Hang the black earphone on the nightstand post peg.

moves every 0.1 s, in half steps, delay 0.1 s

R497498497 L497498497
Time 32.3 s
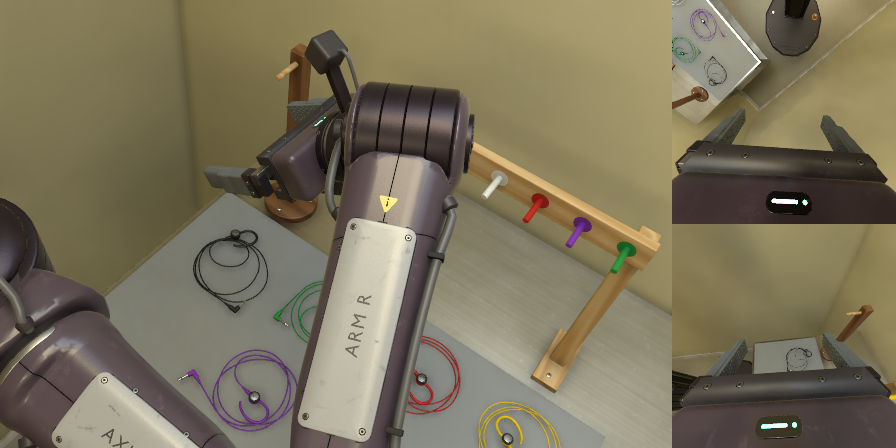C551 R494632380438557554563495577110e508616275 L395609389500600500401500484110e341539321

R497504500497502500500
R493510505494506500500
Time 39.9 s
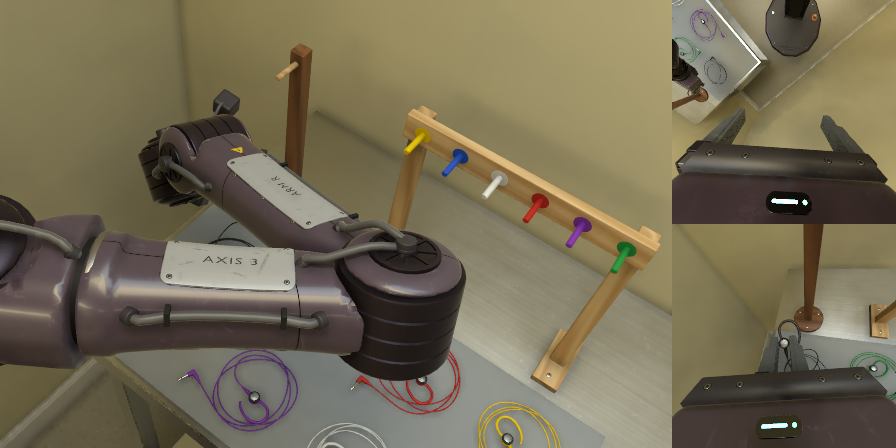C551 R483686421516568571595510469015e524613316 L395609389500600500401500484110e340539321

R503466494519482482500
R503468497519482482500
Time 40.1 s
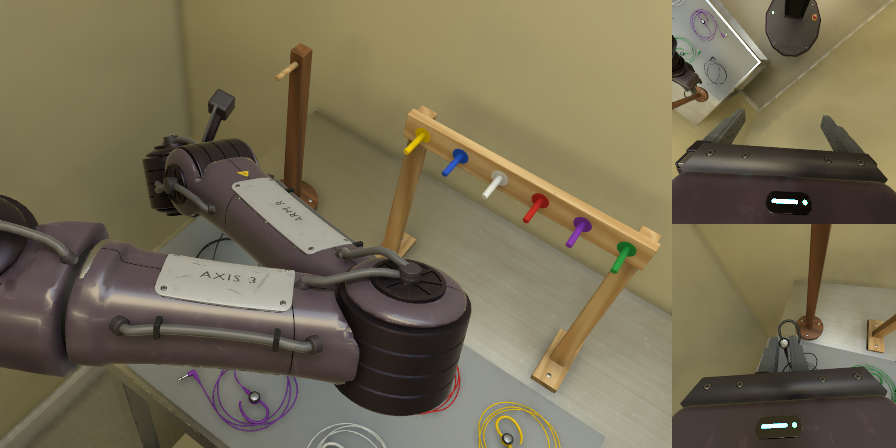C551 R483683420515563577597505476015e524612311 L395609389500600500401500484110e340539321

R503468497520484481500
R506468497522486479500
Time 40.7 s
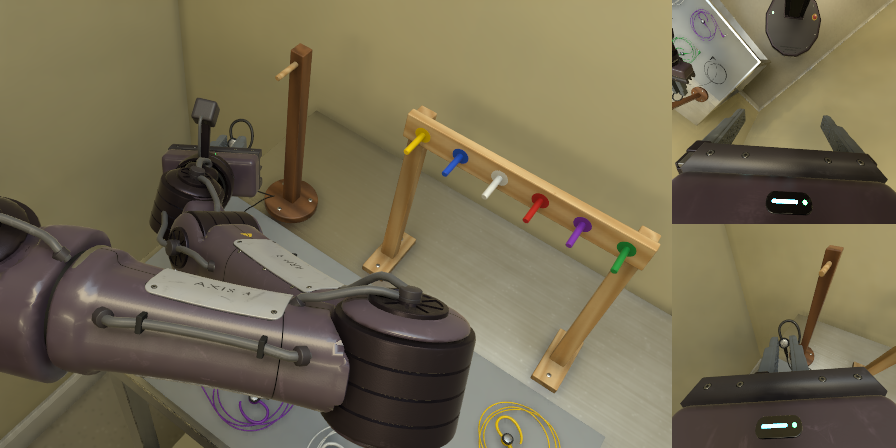C551 R486673420513540591598484493015e523609306 L395609389500600500401500484110e341540321

R514468505528490469500e504502537
R514470508530492468500e509498558
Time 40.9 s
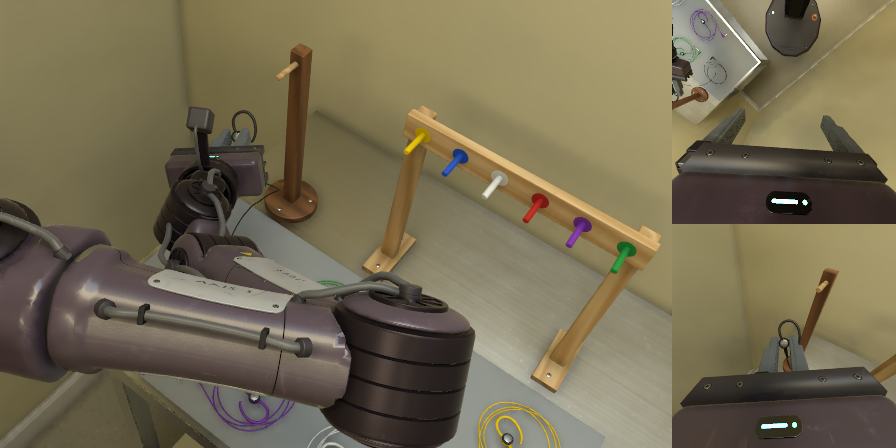C551 R487669421513529595596474495015e523609309 L395609389500600500401500484110e341539321

R515472511530494468500e506506568
R512478511527496471500e504512566
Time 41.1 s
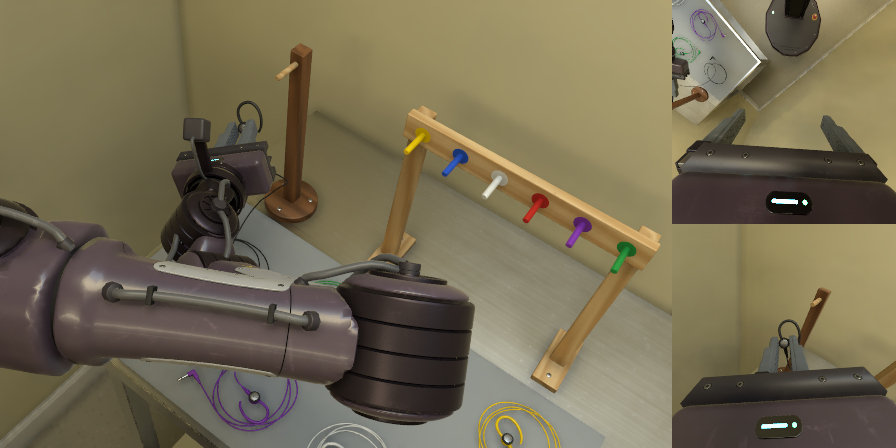C551 R489667421513520597594465495015e524608312 L395609389500600500401500484110e341539321

R509482511523498478500e502514559
R505488507516498485500
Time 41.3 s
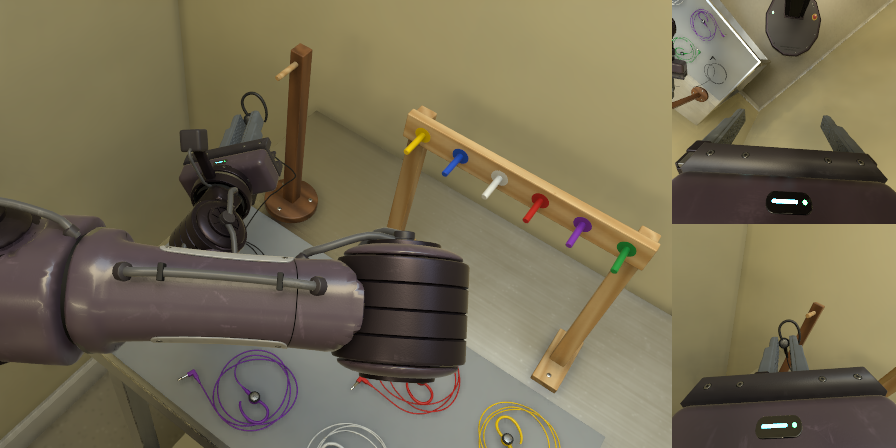C551 R491664423512506599588453492015e524610322 L395609389500600500401500484110e340539321

R503492503510500493500
R500496500504500496500
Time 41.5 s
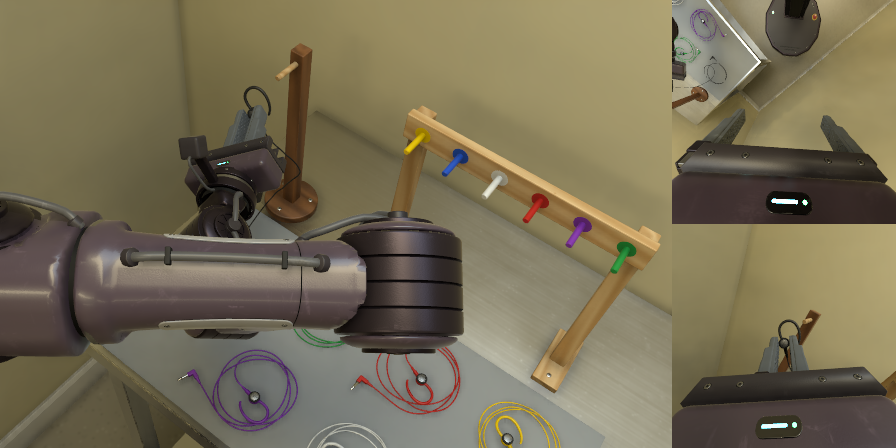C551 R491663424512500599586450490015e524611324 L395609389500600500401500484110e340539320

hold
R497498497
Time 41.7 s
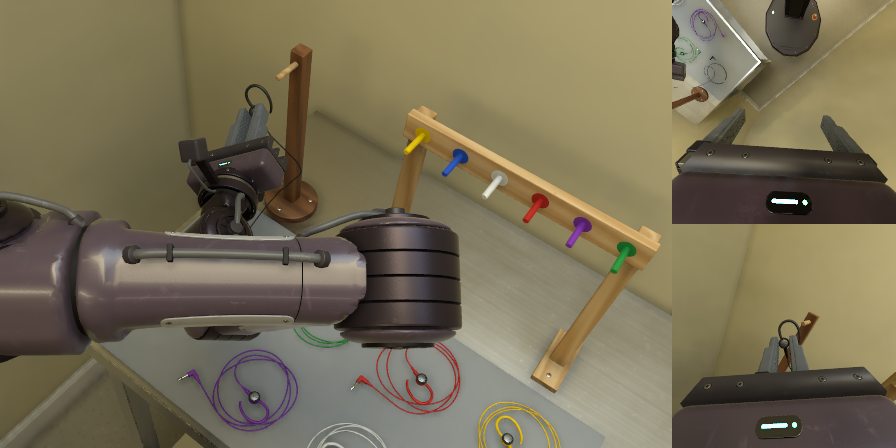C551 R492663425512499599585449489015e524611325 L395609389500600500401500484110e340539320

hold
hold
R506494500
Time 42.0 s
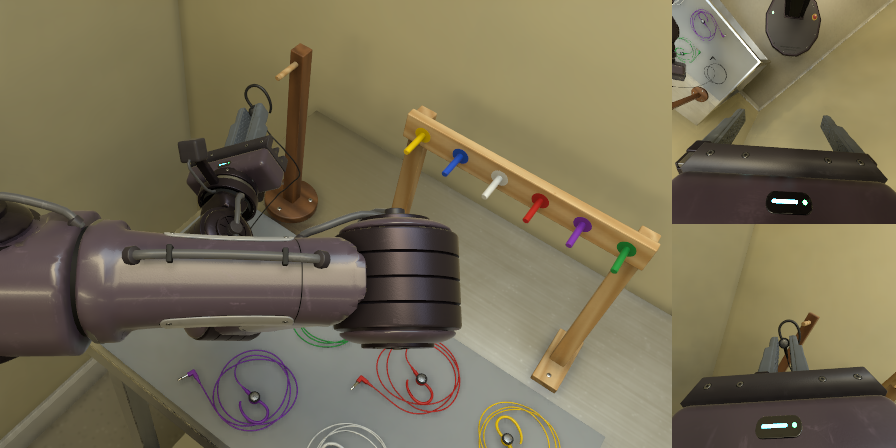C551 R491663425512499599585449489015e524611325 L395609389500600500401500484110e340539320

R513488504
R522486512
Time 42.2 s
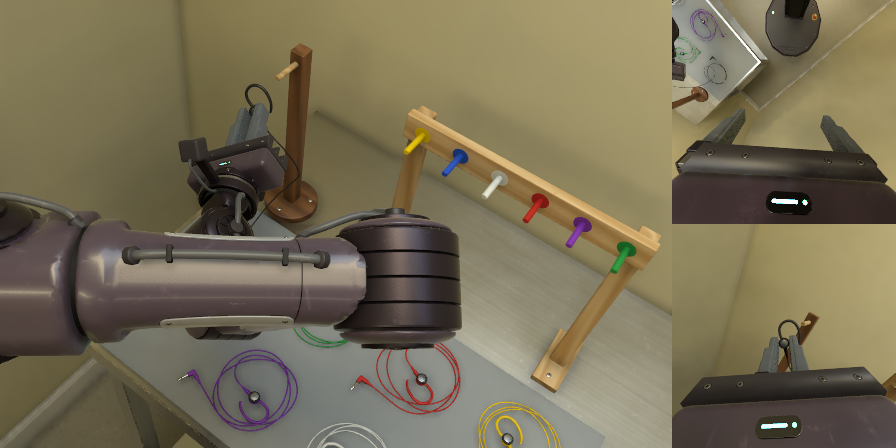C551 R493663425512499599585449489015e524610323 L395609389500600500401500484110e340539320

R525486520
R521492522
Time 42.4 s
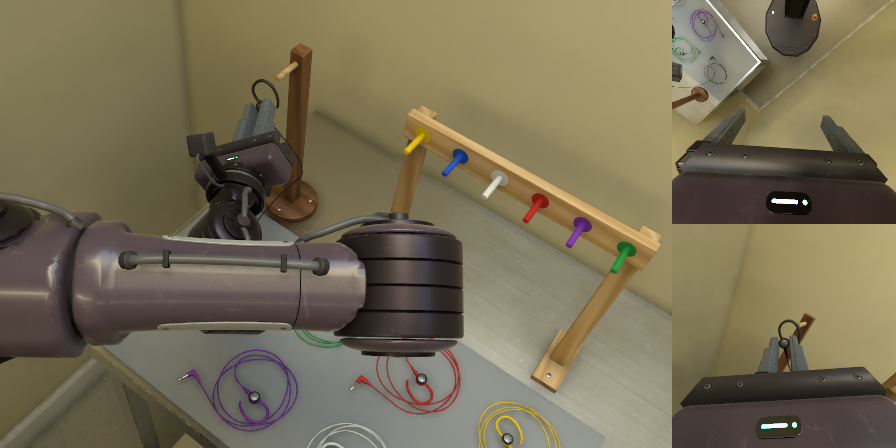C551 R495661427512499599585449489015e524609321 L395609389500600500401500484110e340539320

R515496519
R513498518
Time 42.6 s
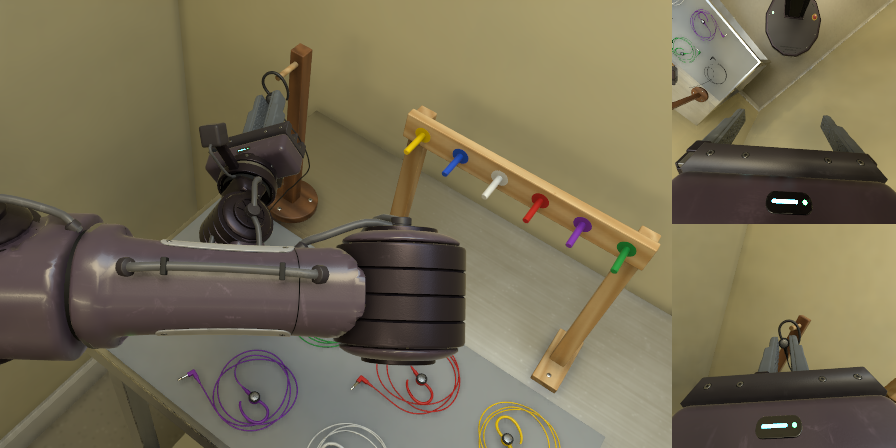C551 R497661429512499599585449489015e524609321 L395609389500600500401500484110e340539320

R512498516
R509500514
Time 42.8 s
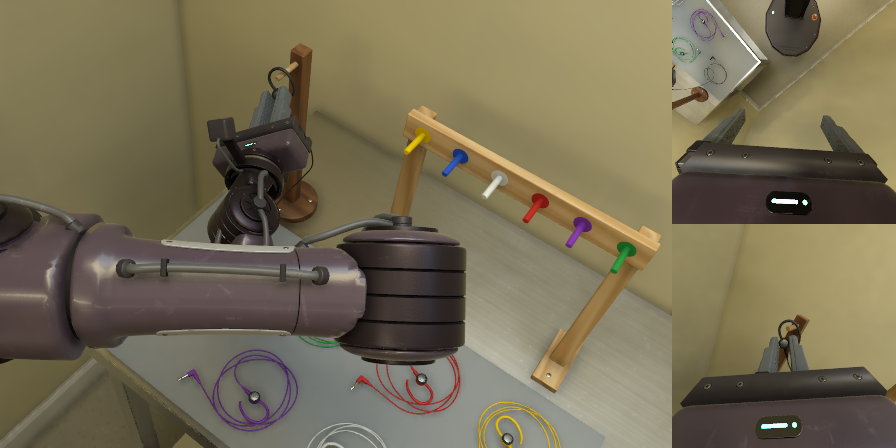C551 R500661432512499599585449489015e524610321 L395609389500600500401500484110e340539321

R506502511
R503502506
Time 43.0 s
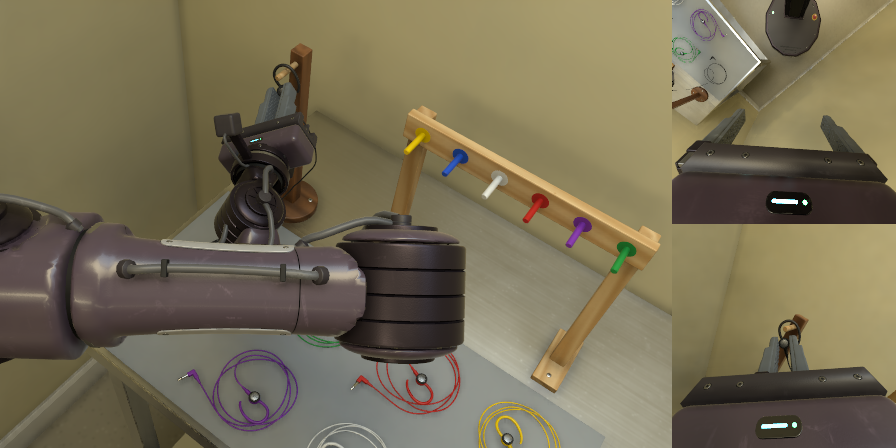C551 R501661434512499599585449489015e524610322 L395609389500600500401500484110e340539320

R500502500
hold
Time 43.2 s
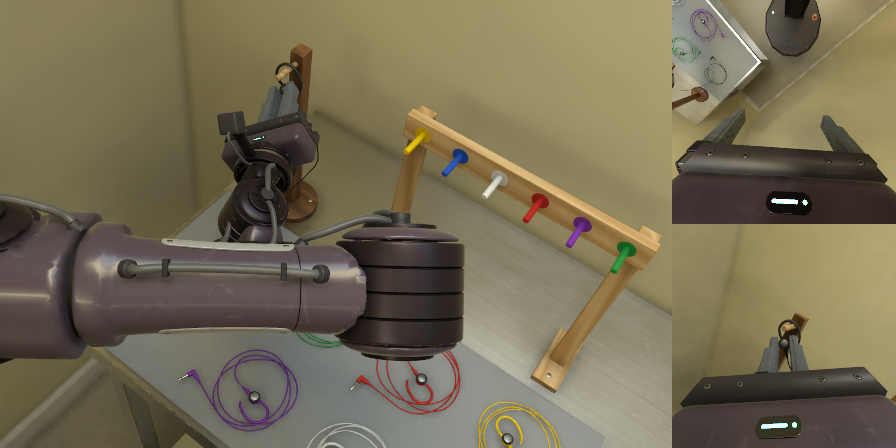C551 R501662435512499599585449490015e524610323 L395609389500600500401500484110e340539320

hold
hold
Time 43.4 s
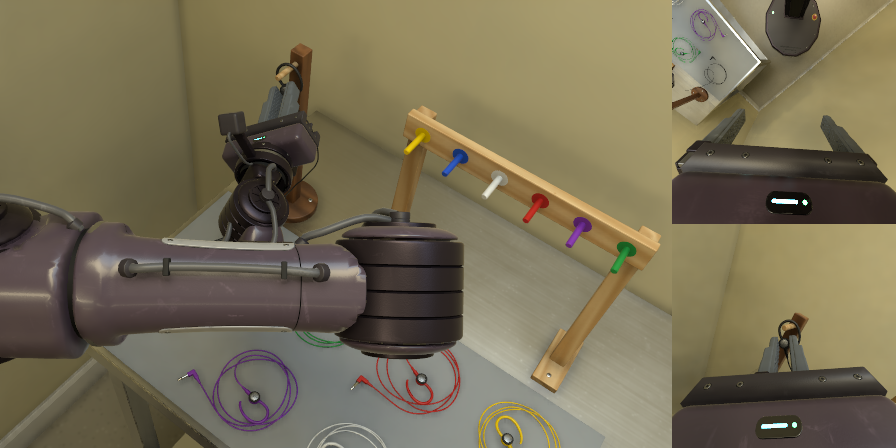C551 R501662435512499599585449489015e524610323 L395609389500600500401500484110e340539320

hold
R498500496
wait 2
R498500496500500500528
hold
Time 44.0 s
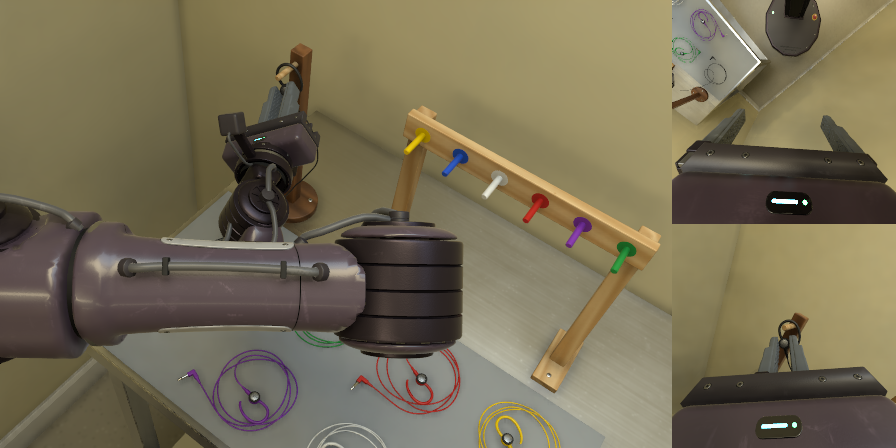C551 R501662435512499599585449489015e524610323 L395609389500600500401500484110e340539320

hold
hold
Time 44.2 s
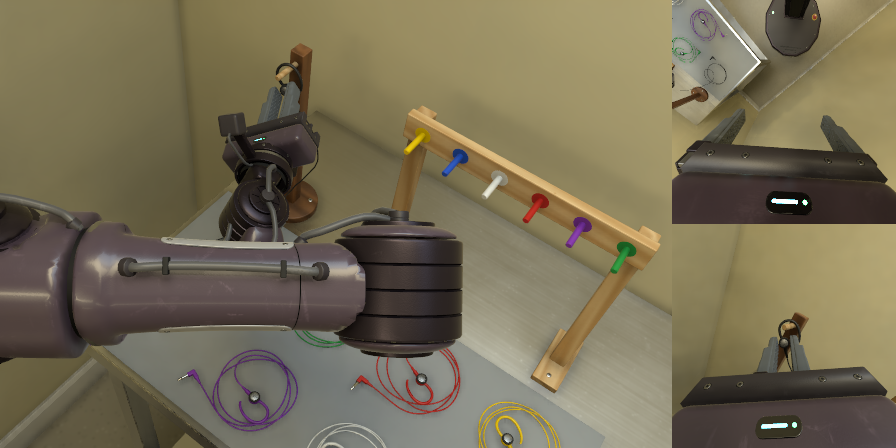C551 R501662434512499599585449489032e524610323 L395609389500600500401500484110e340539320

hold
hold
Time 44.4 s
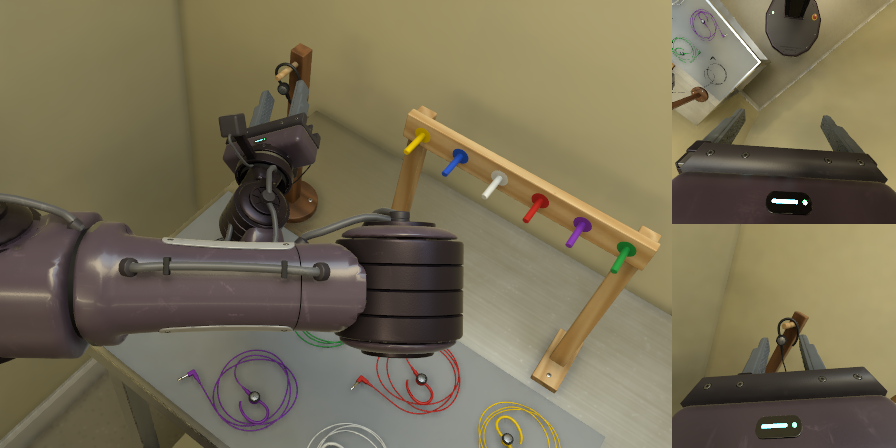C551 R501662434512499599585449489043e524610323 L395609389500600500401500484110e340539320

R494498495
R491498489
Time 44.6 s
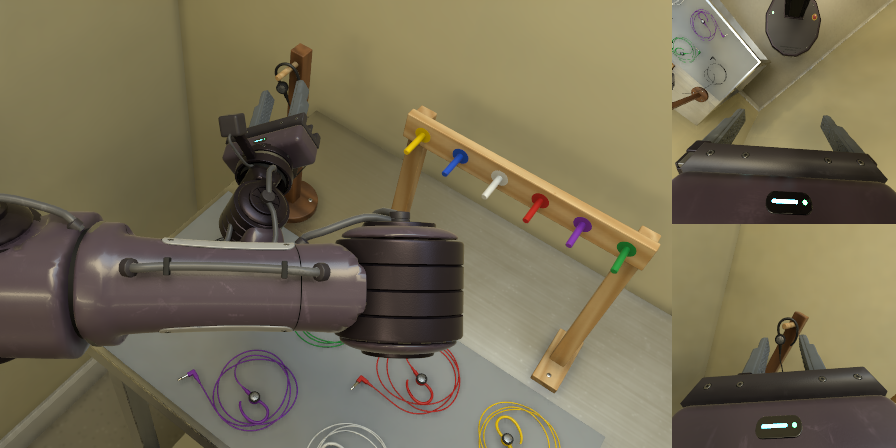C551 R501662434512499599585449489043e524610323 L395609389500600500401500484110e340539320

R485500478
R477504466
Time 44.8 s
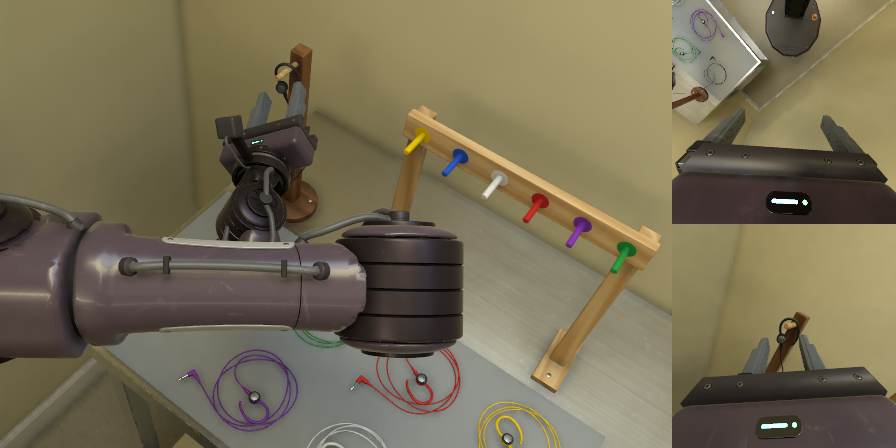C551 R500662432512499599585449489043e524610323 L395609389500600500401500484110e340539320

R470512456497500503500
R465520452492500506500
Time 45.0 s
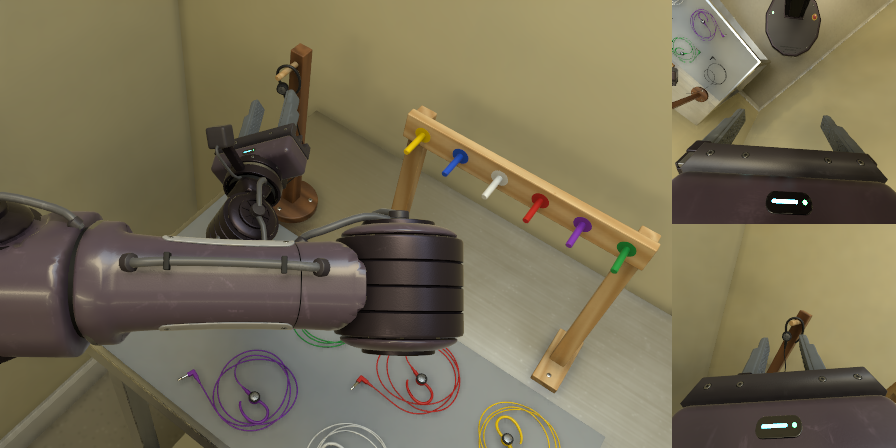C551 R496664428512500599586450490043e524610323 L395609389500600500401500484110e340539320

R465530452486500509500
R467536456484500512500
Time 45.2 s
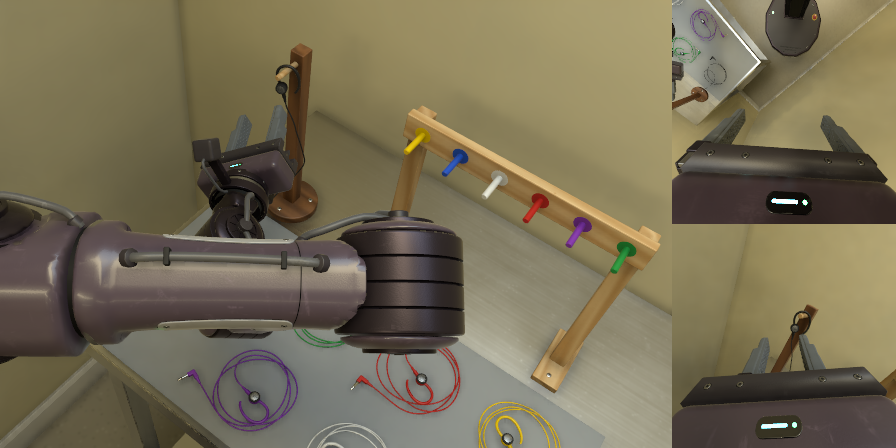C551 R493667423512506599587452493043e524610323 L395609389500600500401500484110e340539320

R474534463485500511500
R482524475490500507500
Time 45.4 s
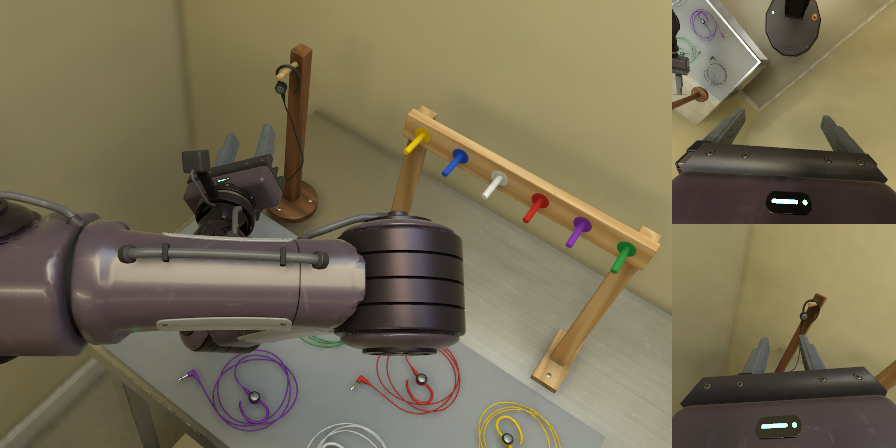C551 R490671419511512599590456495043e524609322 L395609389500600500401500484110e340539321

R489514485
R494504495499500501500
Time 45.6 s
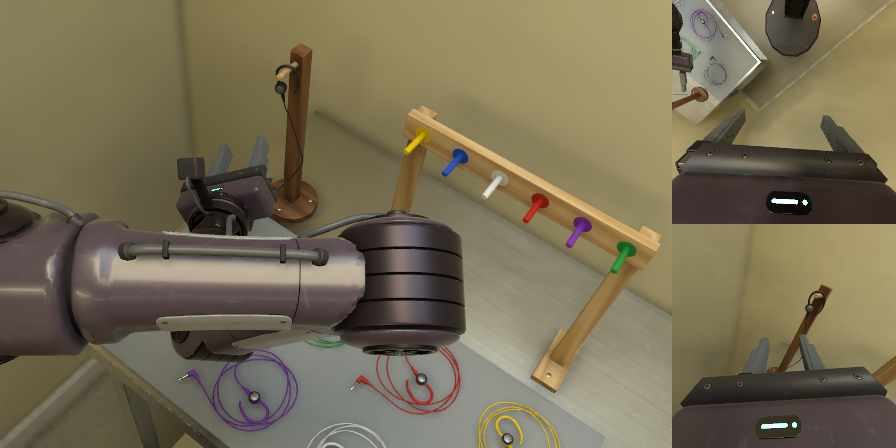C551 R489673417511514598590457496043e524610323 L395609389500600500401500484110e341539321

R497500497
hold
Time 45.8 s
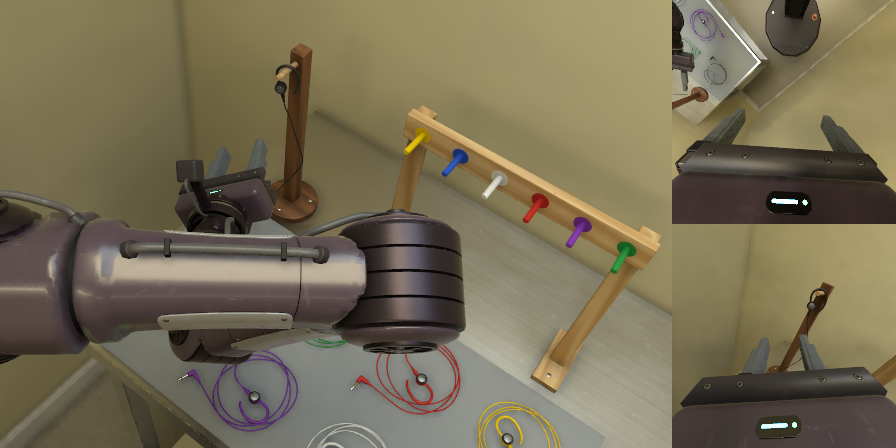C551 R489673417511515598590457496043e524610323 L395609389500600500401500484110e341539321

hold
hold
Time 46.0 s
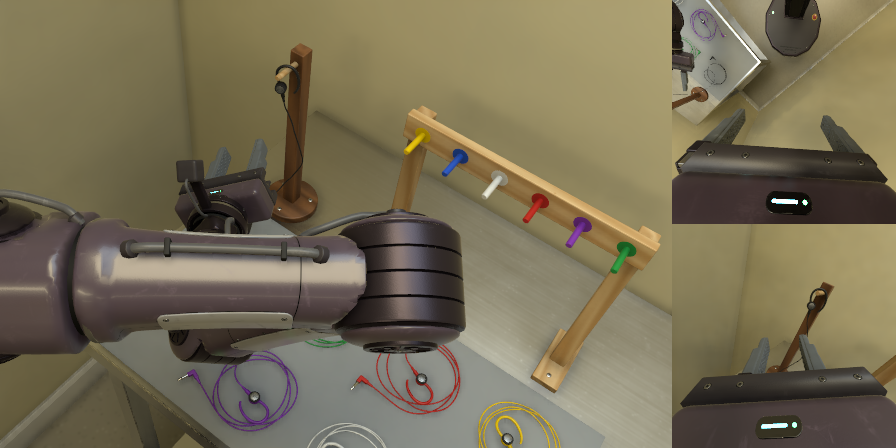C551 R489673417511515598590457496043e524610323 L395609389500600500401500484110e340539321

hold
hold
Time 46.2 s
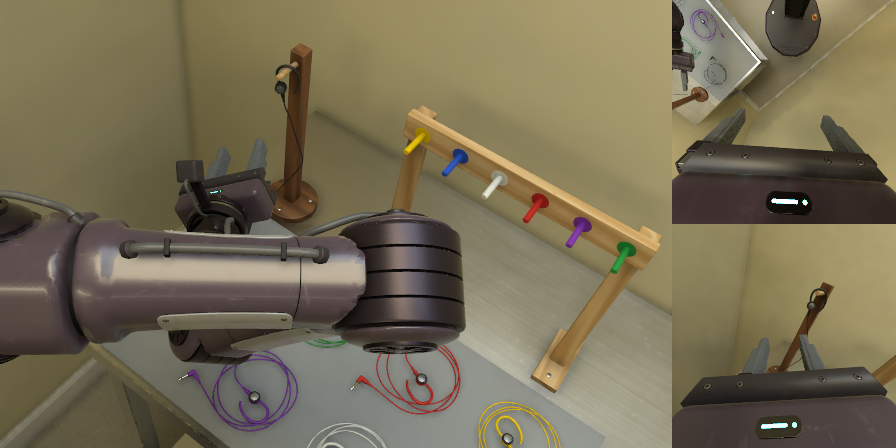C551 R489673417511515598590457496043e524610323 L395609389500600500401500484110e340539321

hold
hold
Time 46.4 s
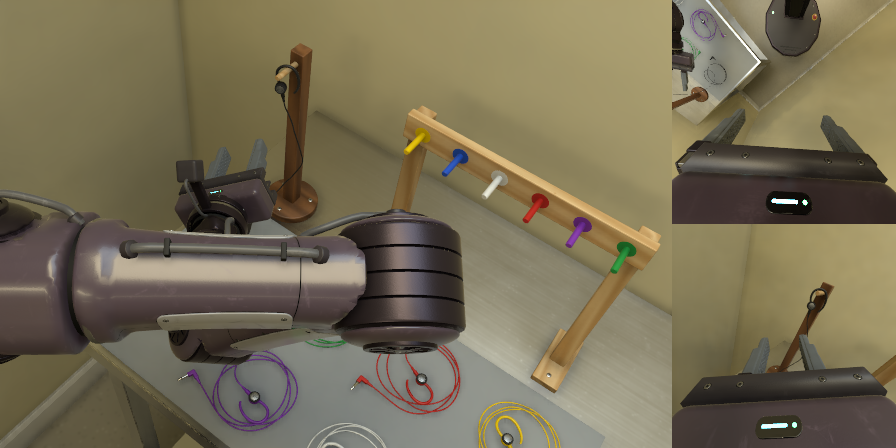C551 R489673417511515598590457496043e524610323 L395609389500600500401500484110e340539321

hold
hold
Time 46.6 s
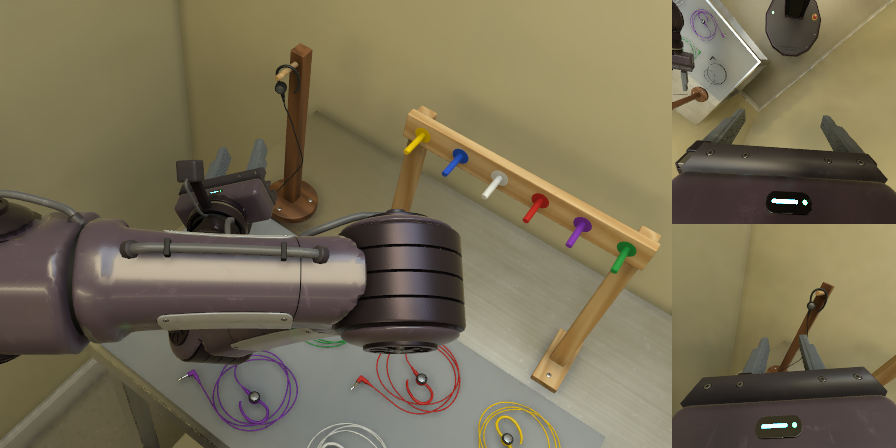C551 R489673417511515598590457496043e524610323 L395609389500600500401500484110e340539321

done
